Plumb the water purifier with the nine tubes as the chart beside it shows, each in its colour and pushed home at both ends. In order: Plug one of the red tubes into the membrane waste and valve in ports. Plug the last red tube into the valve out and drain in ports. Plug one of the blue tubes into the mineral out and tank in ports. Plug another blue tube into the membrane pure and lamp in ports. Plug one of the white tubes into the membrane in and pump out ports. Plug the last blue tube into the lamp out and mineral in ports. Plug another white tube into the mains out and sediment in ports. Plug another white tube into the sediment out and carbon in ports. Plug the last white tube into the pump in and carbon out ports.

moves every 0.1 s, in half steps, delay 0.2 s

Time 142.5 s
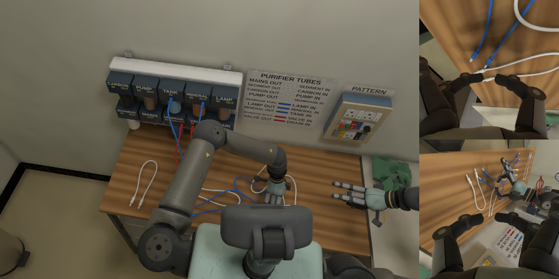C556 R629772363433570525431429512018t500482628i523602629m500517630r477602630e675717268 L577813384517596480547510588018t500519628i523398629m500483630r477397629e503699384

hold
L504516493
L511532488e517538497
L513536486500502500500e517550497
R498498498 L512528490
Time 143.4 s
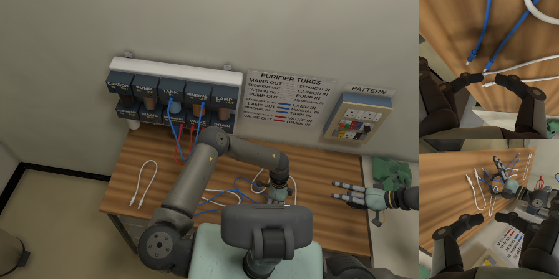C556 R629772363433570525431429512018t500482628i523602629m500517630r477602630e675717268 L580821381516596479548511587018t500519628i523398629m500483630r477397629e506708384

hold
hold
L498528498
L498554498500498500500e511558498
L498552498e503562496
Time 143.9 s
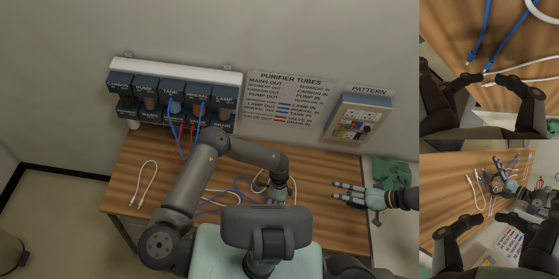C556 R629772363433570525431429512018t500482628i523602629m500517630r477602630e675717268 L580821381516596479548511587018t500519628i523398629m500483630r477397629e506708384

L498534500e503544496
L498522500e503532496
L498514500e503522496
Le502516498
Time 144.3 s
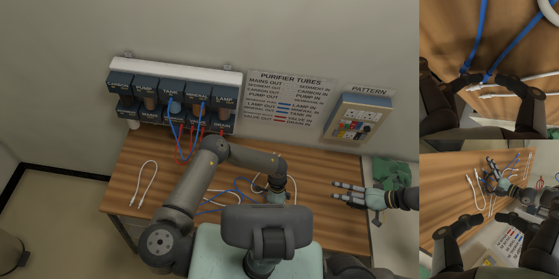C556 R629772363433570525431429512018t500482628i523602629m500517630r477602630e675717268 L580832381516596479547511588018t500519628i523398629m500483630r477397629e507719383

L498502498t500500501
hold
Lt500499501m500502500
Lt500496501m500505500
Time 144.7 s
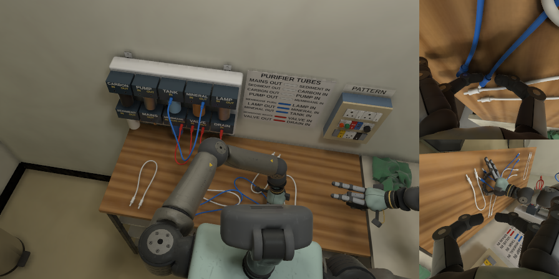C556 R629772363433570525431429512018t500482628i523602629m500517630r477602630e675717268 L580834381516597480547511588017t500518628i523398629m500483630r477397629e507722383

hold
Lm500505500
L496500497500500500500t500497501m500505500
Lt500502501m500501500
